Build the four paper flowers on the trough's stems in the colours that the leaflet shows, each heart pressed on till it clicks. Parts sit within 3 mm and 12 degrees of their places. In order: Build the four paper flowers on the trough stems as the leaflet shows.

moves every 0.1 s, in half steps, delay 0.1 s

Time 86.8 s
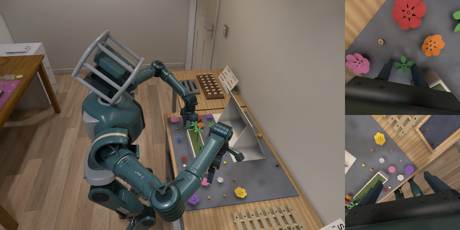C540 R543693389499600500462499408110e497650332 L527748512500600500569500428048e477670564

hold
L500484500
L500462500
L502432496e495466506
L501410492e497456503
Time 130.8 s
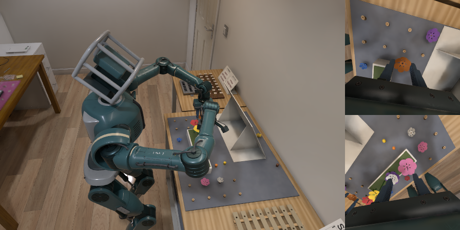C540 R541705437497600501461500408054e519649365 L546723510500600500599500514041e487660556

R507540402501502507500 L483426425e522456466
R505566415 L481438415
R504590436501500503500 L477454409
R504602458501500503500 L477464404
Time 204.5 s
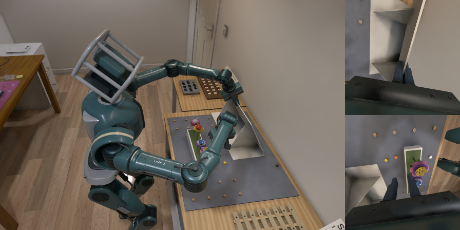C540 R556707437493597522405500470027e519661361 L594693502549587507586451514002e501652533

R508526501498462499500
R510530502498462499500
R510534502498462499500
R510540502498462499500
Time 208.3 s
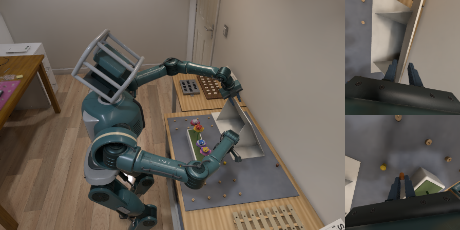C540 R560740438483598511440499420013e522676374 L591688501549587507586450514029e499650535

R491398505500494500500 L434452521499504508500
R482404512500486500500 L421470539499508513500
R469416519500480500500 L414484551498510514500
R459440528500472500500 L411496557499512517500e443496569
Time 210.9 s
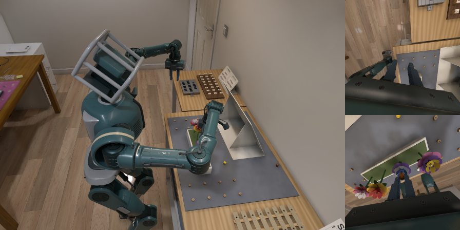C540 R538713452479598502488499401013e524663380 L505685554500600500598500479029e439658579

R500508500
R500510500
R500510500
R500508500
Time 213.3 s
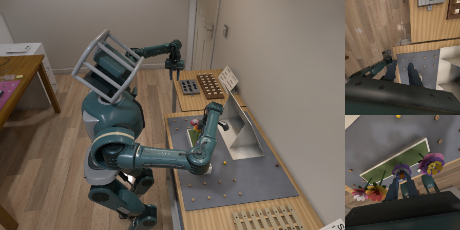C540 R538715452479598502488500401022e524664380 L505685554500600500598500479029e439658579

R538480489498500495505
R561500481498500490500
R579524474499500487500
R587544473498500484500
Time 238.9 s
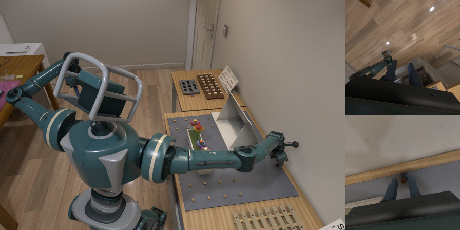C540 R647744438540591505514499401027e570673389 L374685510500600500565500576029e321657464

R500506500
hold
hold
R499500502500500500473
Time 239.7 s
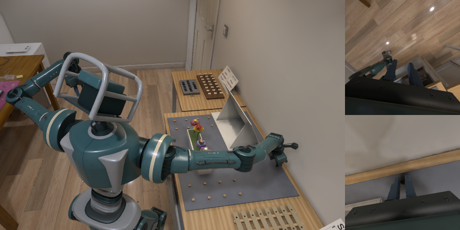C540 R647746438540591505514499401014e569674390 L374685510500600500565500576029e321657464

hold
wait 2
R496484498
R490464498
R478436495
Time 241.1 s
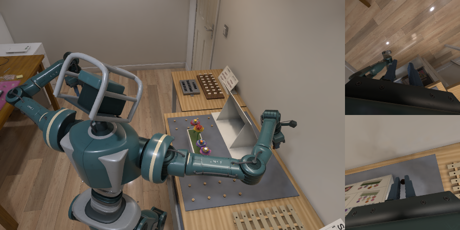C540 R630707437541591505514499401013e570663370 L374685510500600500565500576029e321657464

R435408504
R429416507
R420424512
R410438521
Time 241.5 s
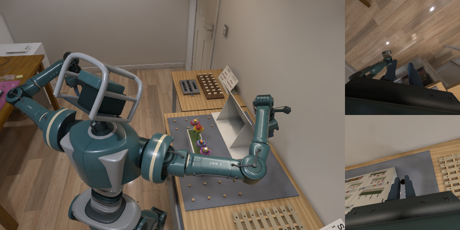C540 R617688438541591505513499401013e569661368 L374685510500600500565500576029e321657464

R401454530e501482522
R398474537
R395490538
R395506543
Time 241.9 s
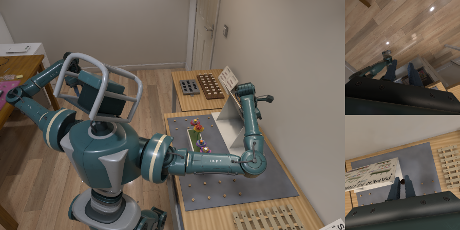C540 R595678444541591505513499401013e570658372 L374685510500600500565500576029e321657464

R396518546
R397528548
R400534547
R403538546e496492562
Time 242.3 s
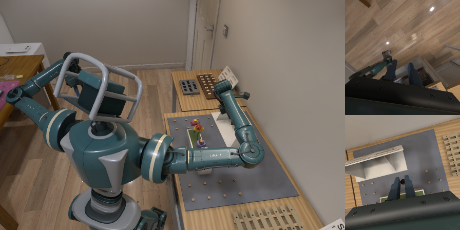C540 R574682454541591505513499401013e570656381 L374685510500600500565500576029e321657464

R404540547e494488563
R406544548e489484568
R409546547e485478568
R412548544e480476570
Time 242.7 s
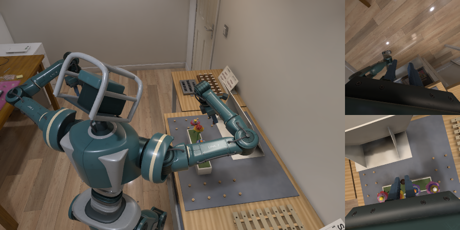C540 R554690463541591505513499401013e569654395 L374685510500600500565500576029e321657464

R421548539e479488567
R446542528e485502548
R471534516e493510525
R490520507e499506508
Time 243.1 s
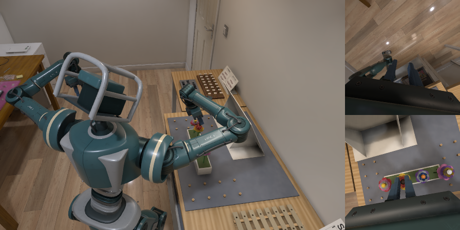C540 R540700470541591505513499401013e564651408 L374685510500600500565500576029e321657463

R497512503
R500506500
hold
hold
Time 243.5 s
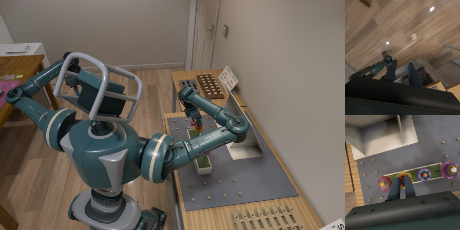C540 R539702471540591505513500401013e564652410 L374685510500600500565500576029e321657464

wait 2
R500502500
R500506500
R500508500
R500510500500498500500
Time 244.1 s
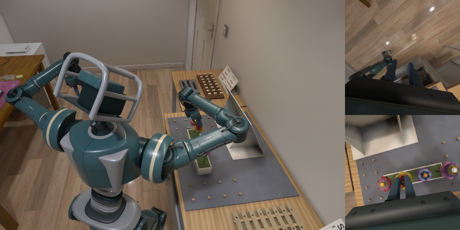C540 R539703471540591505513500401013e564653409 L374685510500600500565500576029e321657464

R500510500
R500510500
hold
R500504500
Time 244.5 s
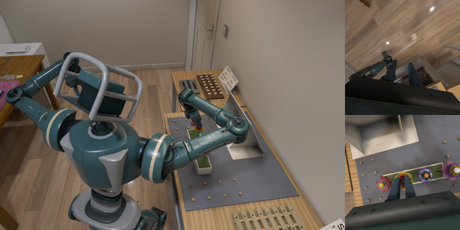C540 R539705471540591505514500401013e564653409 L374685510500600500565500576029e321657464

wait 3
R500504500
R500510500
R500512500
R501514498
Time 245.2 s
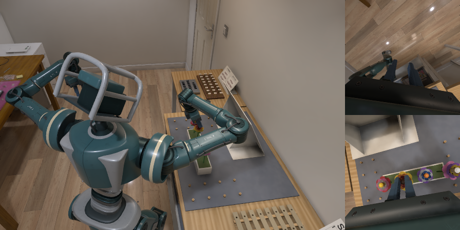C540 R539705471541591506514500401013e564654409 L374685510500600500565500576029e321657464

hold
hold
hold
R501506498
R501500498497500501510
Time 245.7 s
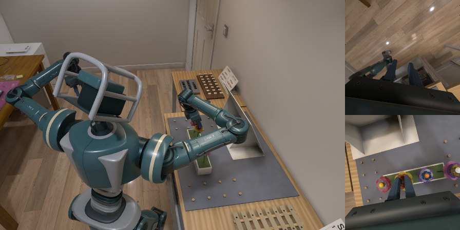C540 R539705471541591506514500401013e564654409 L374685510500600500565500576029e321657463

R501500498497500501509
hold
hold
R500496500
R500488500
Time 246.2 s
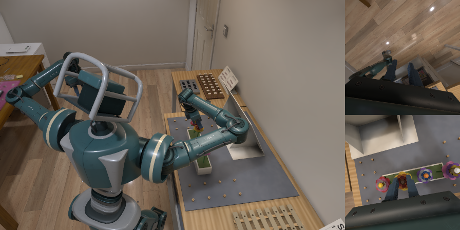C540 R539705471540591505514499401022e564654409 L374685510500600500565500576029e321657464

R501476498
R508470486
R523470469500500500522
R538468445
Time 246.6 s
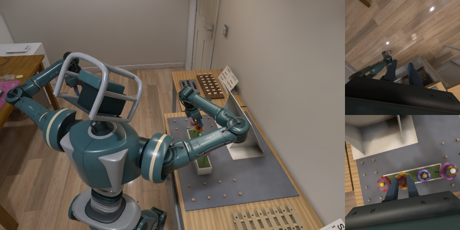C540 R539702470540591505514499401022e565652408 L374685510500600500565500576029e321657464

R550466428
R556466420
R559470417
R558474419
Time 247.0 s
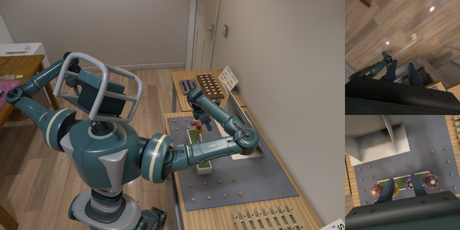C540 R548695458540591505514500401044e569653391 L374685510500600500565500576029e321657464

R551480424
R539488443
R525498463
R512502483
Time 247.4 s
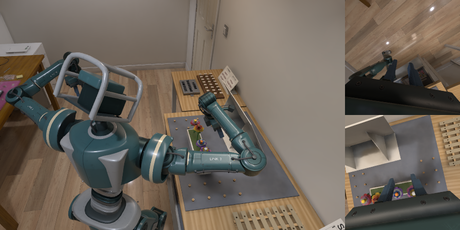C540 R560690441540591505514500401044e570658372 L374685510500600500565500576029e321657464

hold
R500500500
hold
hold
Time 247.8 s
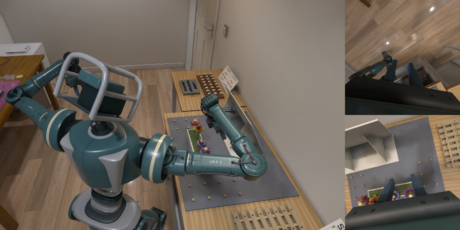C540 R561690439540591505514499401044e569659370 L374685510500600500565500576029e321657464

hold
hold
hold
hold
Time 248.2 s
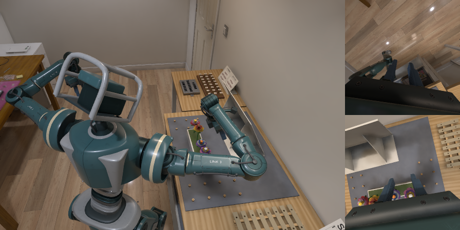C540 R561690439540591505514499401044e569659370 L374685510500600500565500576029e321657464

hold
hold
hold
hold
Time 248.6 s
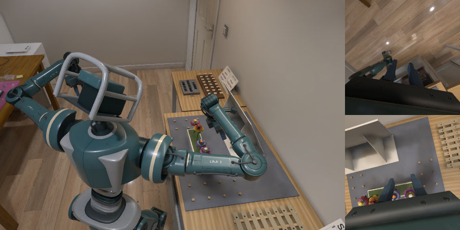C540 R561690439540591505514499401044e569659370 L374685510500600500565500576029e321657464

done
